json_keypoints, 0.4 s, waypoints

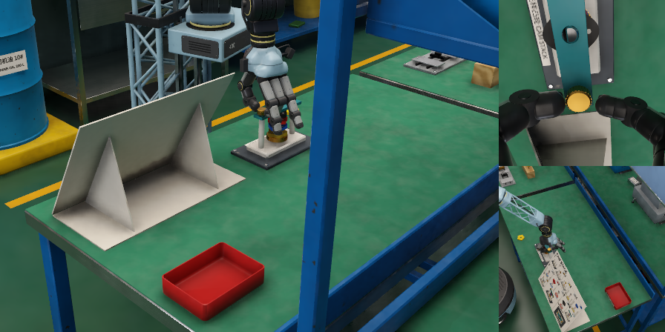R 499 -480 977, 3 -1 -100, 91 -41 3, 29, tips 0 -29 157, 30 104 173, 0 24 159, -30 95 176. Base. Camera 1173 -1846 1640, -41 78 -47, 88 47 2
{"arm": {"points": [495.8, -478.9, 1096.5, 477.0, -470.3, 975.8, 521.8, -490.5, 977.4], "thumb": [0.0, -28.7, 157.2], "index": [30.3, 103.9, 172.9], "middle": [0.0, 23.8, 159.1], "ring": [-30.3, 95.4, 176.1]}, "base": [0.0, 0.0, 0.000]}

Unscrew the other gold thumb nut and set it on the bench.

{"arm": {"points": [495.5, -475.5, 1096.5, 488.2, -455.3, 975.8, 506.5, -502.3, 977.4], "thumb": [0.0, -28.1, 158.3], "index": [30.3, 118.0, 162.8], "middle": [0.0, 25.3, 160.1], "ring": [-30.3, 122.9, 158.7]}}
